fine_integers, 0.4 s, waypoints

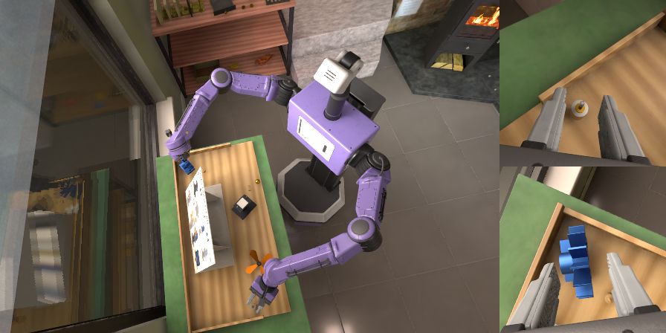R 597 -403 149, 1 -33 -94, -100 -9 2, 52. L 753 319 107, 70 17 -70, 23 -97 0, 36. Base. Camera 634 308 1314, -19 -35 -92, -76 64 -9
59664,-40290,14860,21255,-19429,3488,5159,75342,31870,10658,-27914,-3295,-11805,3618,0,0,0

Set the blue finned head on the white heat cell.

60270,-40395,12931,20788,-19889,3577,5159,75231,31837,10774,-27910,-3292,-11823,3618,-1,0,4
